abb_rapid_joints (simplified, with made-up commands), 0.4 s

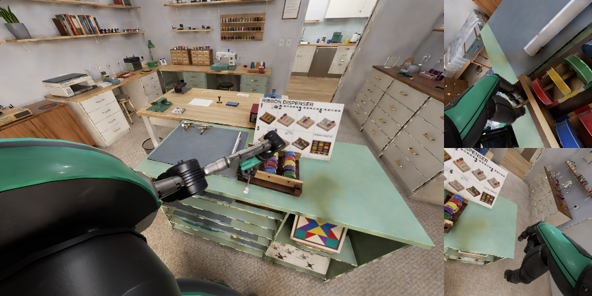R joints -22 130 34 111 98 -53 49, 518 -235 389, -1 0 -100, 100 1 -1, 46, tips 15 5 124, 15 89 126, 7 44 74, -10 40 66, -22 39 60. L joints 47 17 -42 67 22 -117 129, 527 216 54, -5 -20 -98, 31 -93 18, 5, tips 14 -36 125, 25 -56 127, 6 -57 126, -10 -41 60, -21 -40 55. Torso joints 375. Base. Head 36 38. Camera 106 51 595, 61 46 -65, 59 -81 -2
T_ROB_R: MoveAbsJ [-21.6,129.8,33.6,111.4,98.0,-53.1,48.5], v10, fine, tool0;
T_ROB_R: g_MoveTo 46.4;
T_ROB_R: Set_thumb [15.1,4.8,124.2];
T_ROB_R: Set_index [14.6,88.8,125.6];
T_ROB_R: Set_middle [6.6,43.7,74.2];
T_ROB_R: Set_ring [-9.9,40.0,65.6];
T_ROB_R: Set_little [-21.6,38.8,59.8];
T_ROB_L: MoveAbsJ [46.6,17.4,-41.7,66.7,22.5,-117.1,129.2], v10, fine, tool0;
T_ROB_L: g_MoveTo 5.3;
T_ROB_L: Set_thumb [14.5,-36.3,124.9];
T_ROB_L: Set_index [24.5,-56.0,126.6];
T_ROB_L: Set_middle [6.2,-57.1,126.3];
T_ROB_L: Set_ring [-9.6,-40.7,60.4];
T_ROB_L: Set_little [-21.4,-40.1,54.9];
Set_torso [375.0];
Set_base [0.0,0.0,0.0];
Set_head [36.1,38.3];

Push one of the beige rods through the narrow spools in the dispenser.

T_ROB_R: g_MoveTo 47.1;
T_ROB_R: Set_index [14.6,89.4,125.6];
T_ROB_R: Set_middle [6.6,43.8,73.6];
T_ROB_R: Set_little [-21.4,38.9,59.9];
T_ROB_L: MoveAbsJ [46.6,17.4,-41.6,66.7,22.5,-117.1,129.2], v10, fine, tool0;
T_ROB_L: g_MoveTo 12.1;
T_ROB_L: Set_thumb [14.4,-32.1,124.4];
T_ROB_L: Set_index [24.0,-61.2,126.1];
T_ROB_L: Set_middle [6.2,-61.2,125.8];
T_ROB_L: Set_ring [-9.7,-40.8,60.1];
T_ROB_L: Set_little [-20.7,-40.3,55.5];
Set_base [0.1,0.0,0.0];
